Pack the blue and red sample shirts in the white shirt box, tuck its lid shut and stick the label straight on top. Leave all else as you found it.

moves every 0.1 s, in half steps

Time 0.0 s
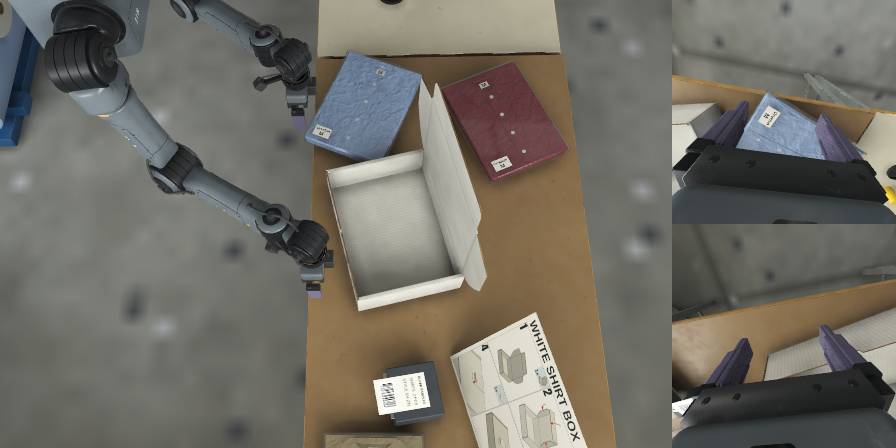C568 R469872371500600500501500600094e393827420 L458867480500600500501500600094e391827539

hold
hold
Le506500508
hold
Le515498511
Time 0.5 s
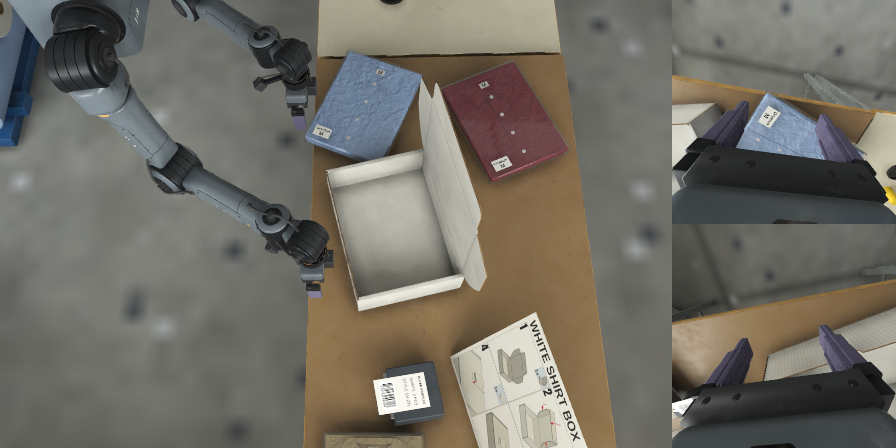C568 R469872371500600500501500600094e393827420 L458867480500600500501500600094e392827540

hold
Le515498508
hold
hold
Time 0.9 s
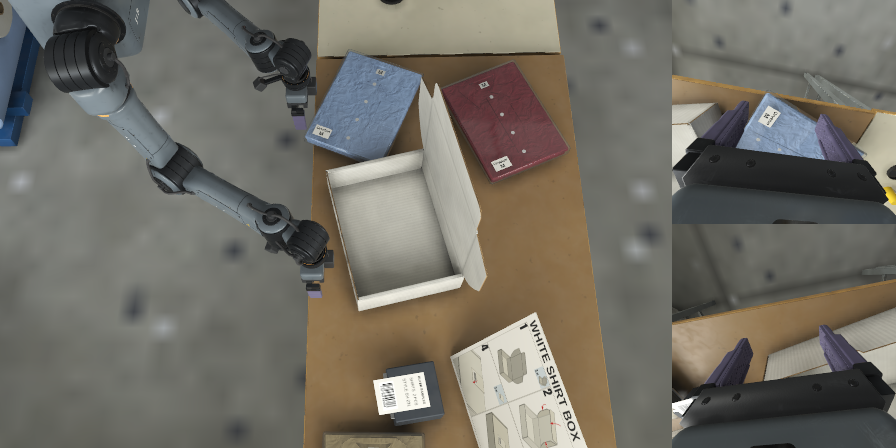C568 R469872371500600500501500600094e393827420 L458867480500600500501500600094e395827542

hold
B502498497
B508491488
B516480475
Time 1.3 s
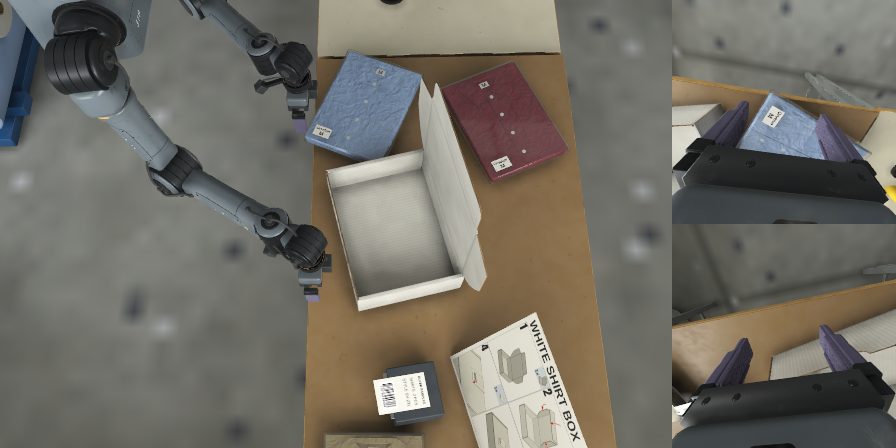C568 R467872367500600500503500600094e393827418 L459867476500600500504500600094e397827540

B524469463
B530461452
B534455445
B535453442
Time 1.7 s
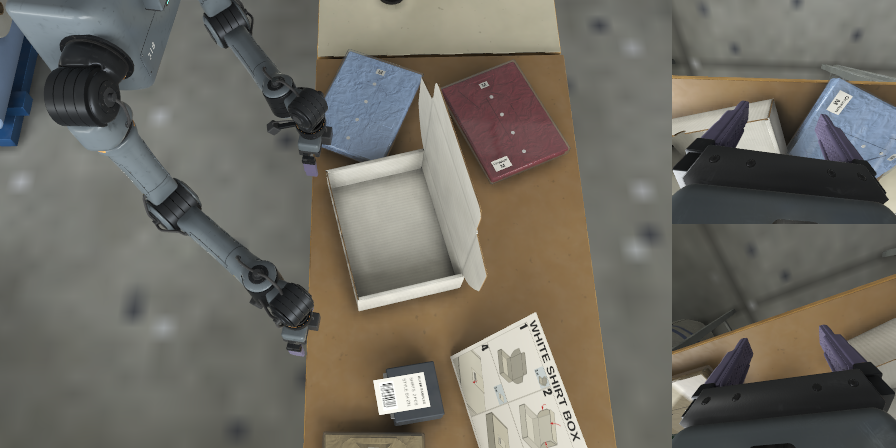C568 R461872338500600500516500599094e394827397 L468867447500600500517500599094e415827518

B535454443
B532457447
B528463455
B522472466
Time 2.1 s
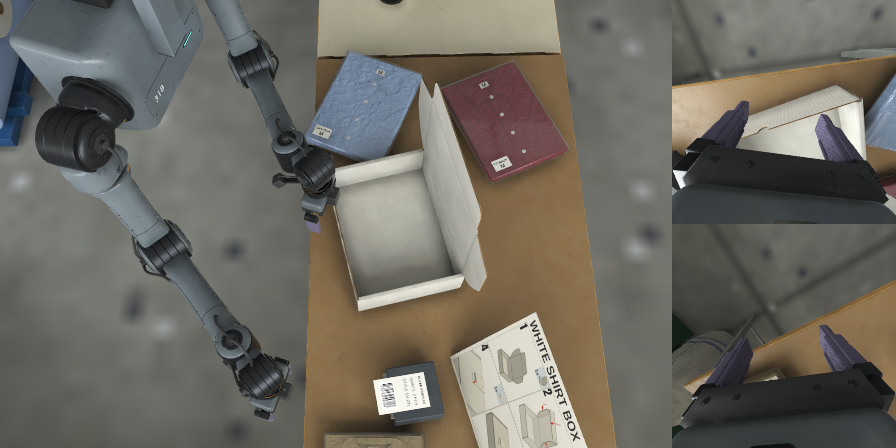C568 R448871303500600500532500595094e391827373 L472867410500600500532500595094e431827489

B514483478
B505493491
hold
hold
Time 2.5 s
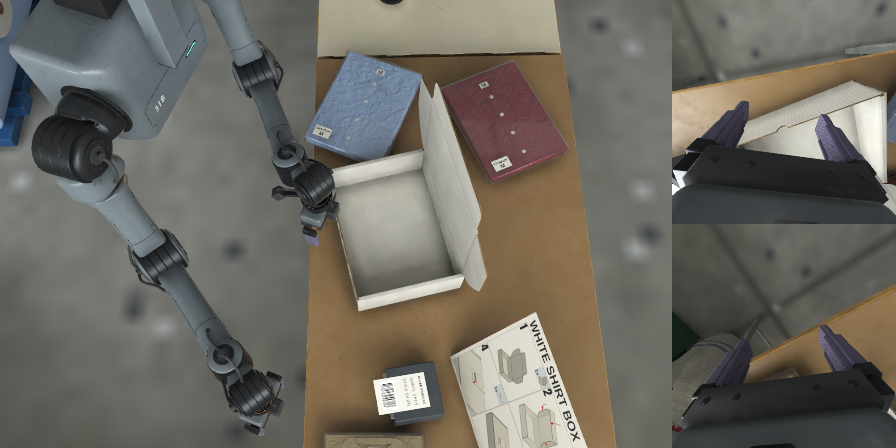C568 R444872296500600500536500593094e390827368 L472867402500600500536500593094e435827481

hold
hold
hold
hold
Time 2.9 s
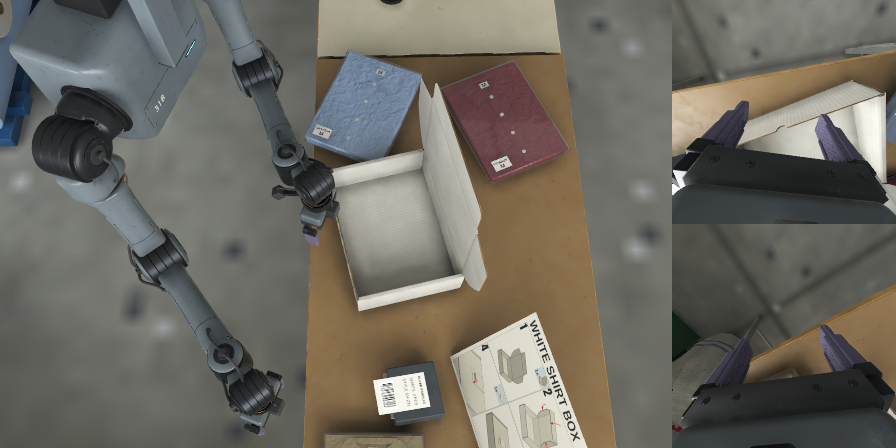C568 R444872296500600500536500593094e390827368 L472867402500600500536500593094e434827482

R498492492492496498500 L493502512503508495497
R496482482483490497500 L489506524505516487491
R495476476476484498500 L484508537507520483500
R497472473471482498500 L484508544509522480485
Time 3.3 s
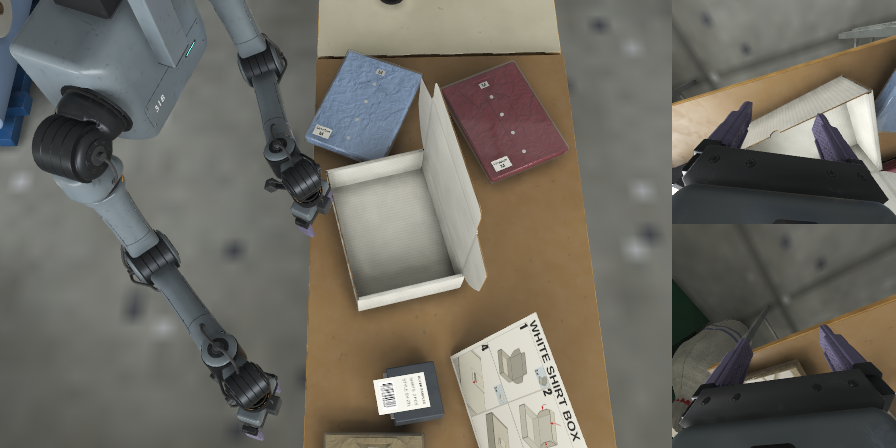C568 R443868292502599486527513595094e385828368 L469868408511599504547492588079e437828489

R498468471470480497500 L486508545509522480500
R500466472471480495500 L487508543507520483494
R502466476471480495500 L488506542508518486500
R505466480471478495500 L490506538508514486495
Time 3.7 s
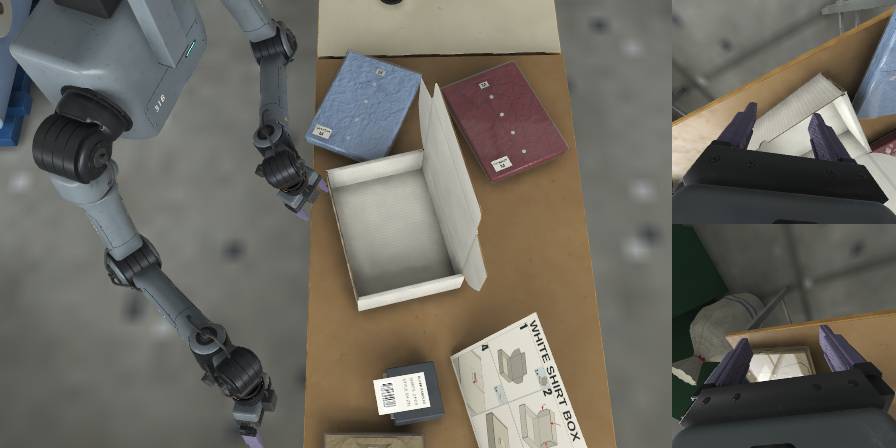C568 R443860286509593464513534593094e375828366 L466870417525597507557479579068e444827501

R510466483471476495500 L494506536505510487500
R513466489472476496500 L497504535504508489494
R516466493474476497500 L497504533503504490500
R520466497475474495500 L500504532502502492500
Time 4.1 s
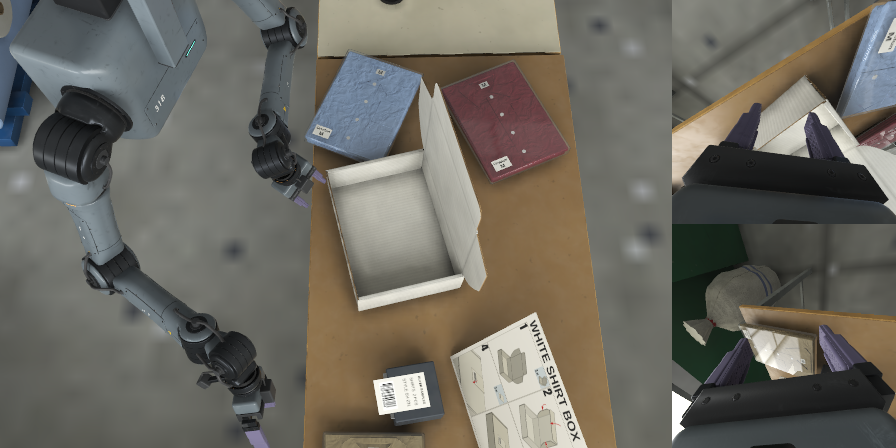C568 R446852284520583448497553585094e364827362 L466871425534594508559472576062e450825509

R524468502475472495500 L502504529501500494500
R526470508477472496500 L504504530500496496500
R526470510477472496500 L506502526499494497500
R530472517478470494500 L510502524499492497497
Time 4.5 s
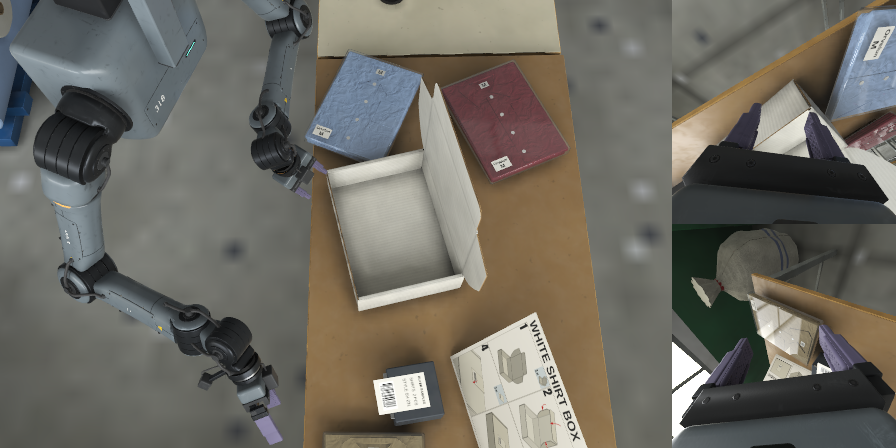C568 R452845286535572440482568571094e354823357 L467871431536593509556470578062e453823515

R530474524481470494500 L512502523498486499497
R532478529482468495500 L513500521497484501500
R533480535482468495500 L516500520495482504500
R533482539482468495500 L518500517494480506500
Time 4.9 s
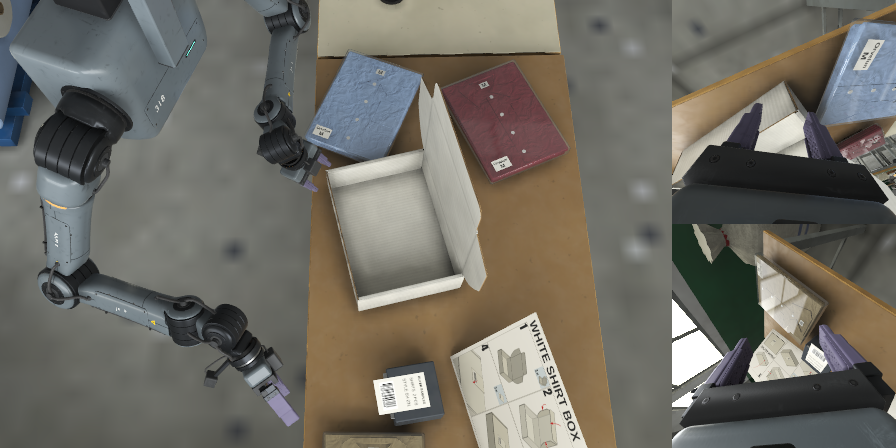C568 R460840293552562441469578555094e346819353 L470871436533594511546474585059e452823519

R533486544484466496500e479488493 L519500515493476505500
R534488549487466495500 L522500514492474507500
R531490554488466493500 L525498512491470508500
R528492560488466493500 L526498510490468510500
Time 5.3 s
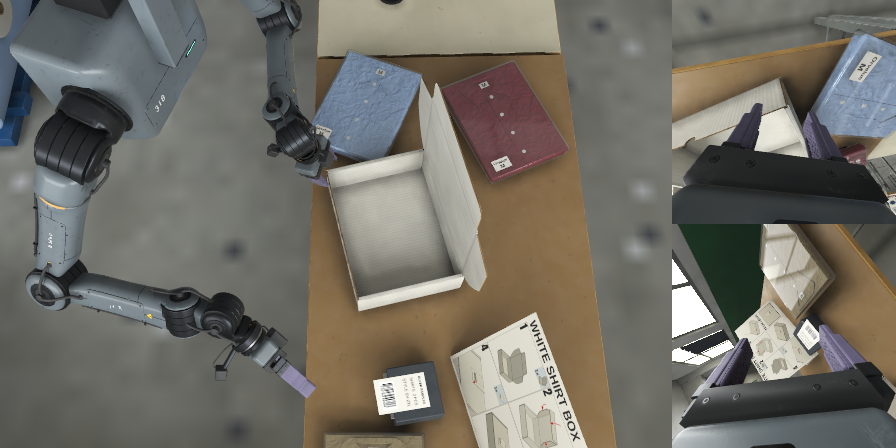C568 R467838304568554451460584537094e342816351 L475871439525596511527482594059e446825520

R526494563490466494500 L527498509490468510500
R524498567491464495500 L527498509490466510500
R522500572492464493500 L528498507490466510500
R520502575495464493500 L528498507488466509500
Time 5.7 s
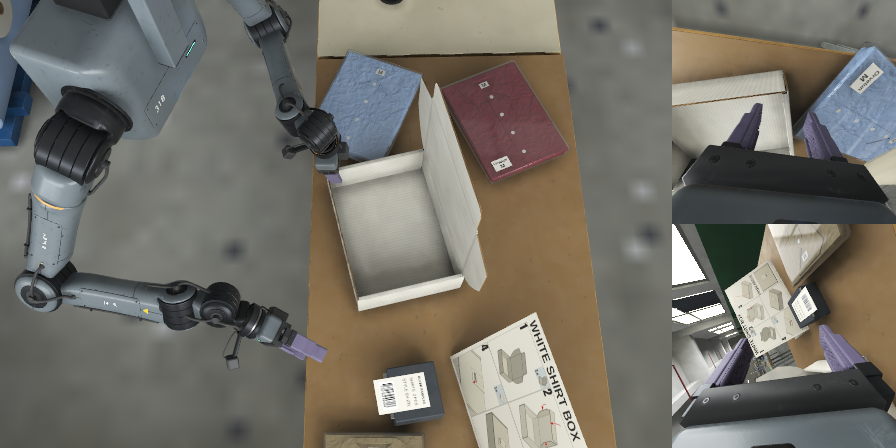C568 R472837320582548468457588520094e338813350 L481871440514599508503492600059e439828517

R519502577495464493500 L527496509487466511500
R517504576495464493500 L528496507490468510500
R514504565497470494500 L525498505492472509500
R511502550497478496500 L519498504493478508500
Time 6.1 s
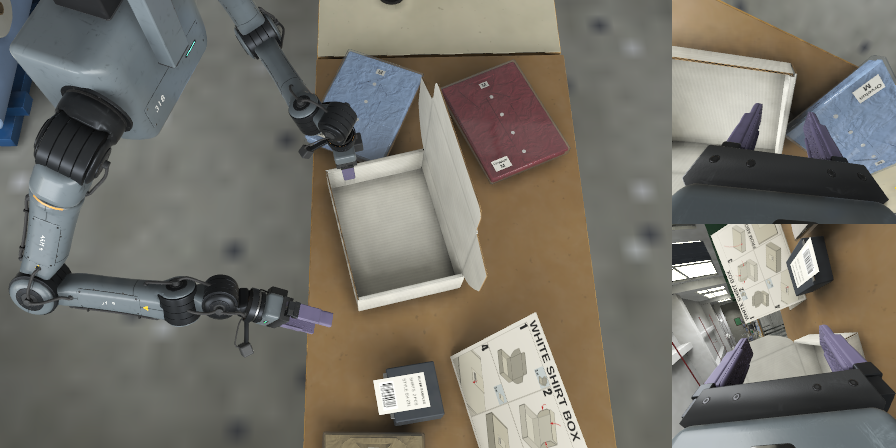C568 R475838334589543485458590508094e336811348 L487870442506600503482498598059e434830512

R508500527499488497500 L510498503
hold
R499500502500498500500
R498500499
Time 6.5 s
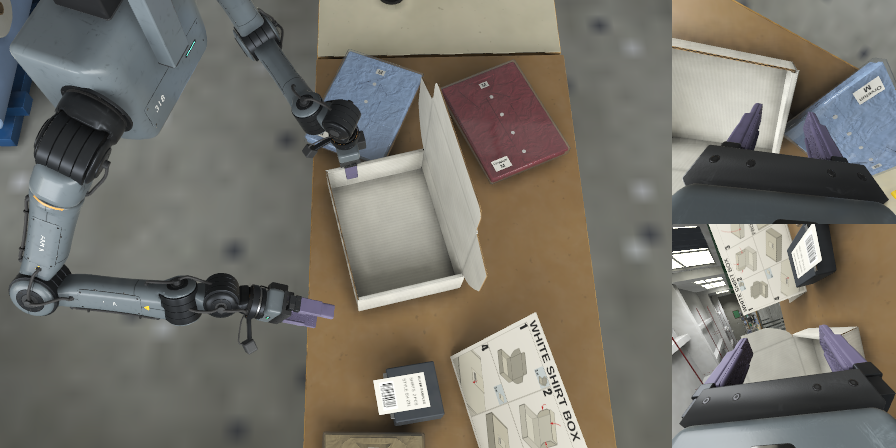C568 R476838337590542490458591504094e336811347 L488870442504600501478500598059e433830510

L500502500
L500512500
L500526500
L500540500
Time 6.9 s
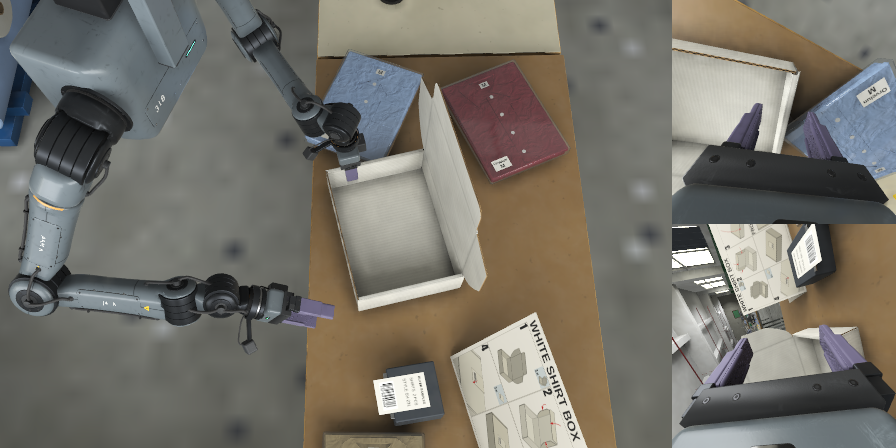C568 R476838337590542490458591505094e336811347 L488874442504600501478500598059e432830510

L502552501
L503556504
L501554503
L502544501
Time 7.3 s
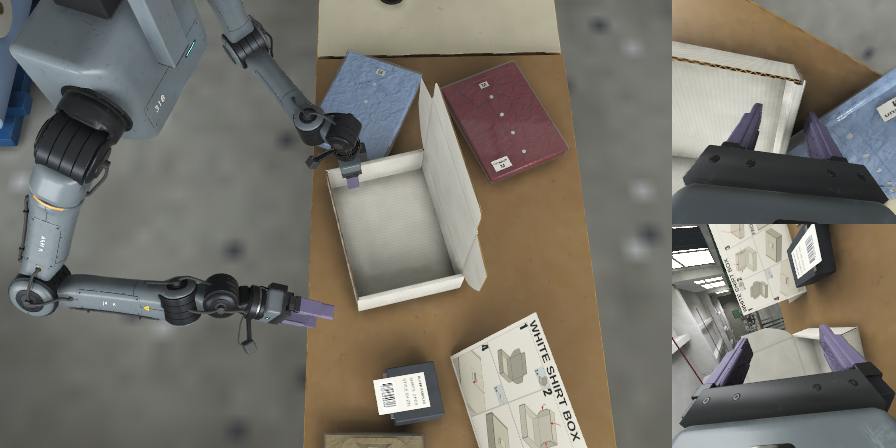C568 R476838337590542490458591505094e336811347 L488886443504600501478499598059e426831506

L502530501498498499500
L502514501
L499504502
hold
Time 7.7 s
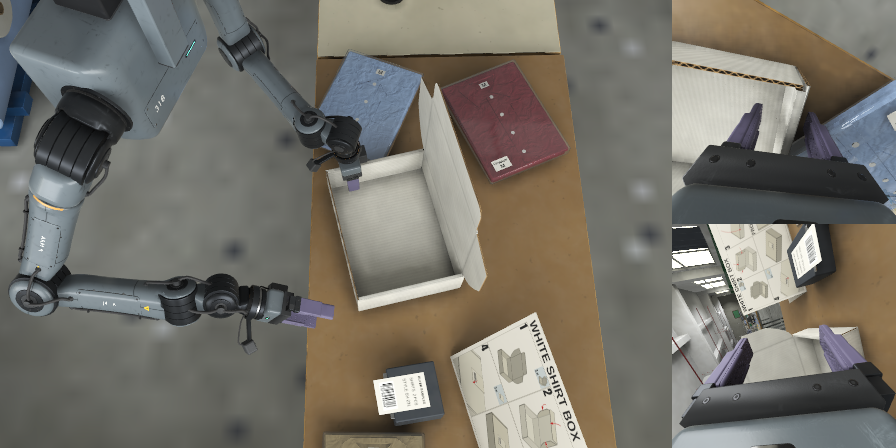C568 R476838337590542490458591505094e336811347 L488889443504600501477500597059e424831504

L500500500500500500460
L500500500500500500460
L500500500500500500460
hold
L500500500500500500460
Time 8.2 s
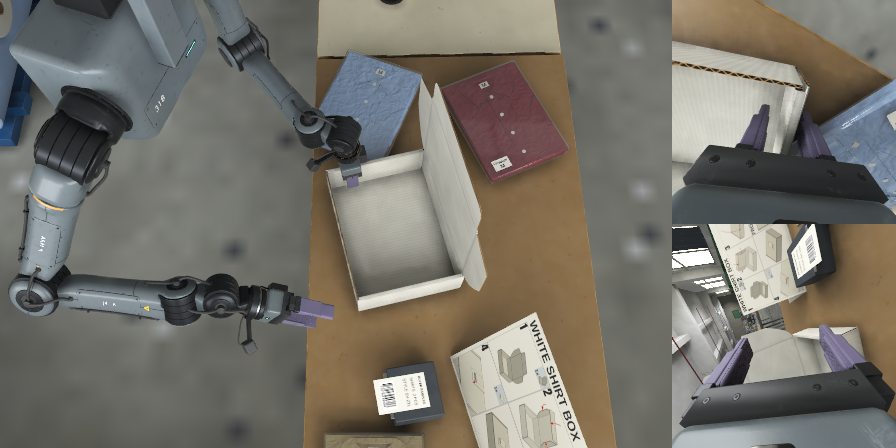C568 R476838337590542490458591505094e336811347 L488889443504600501477500597034e424831504

L500500500500500500460
hold
hold
hold
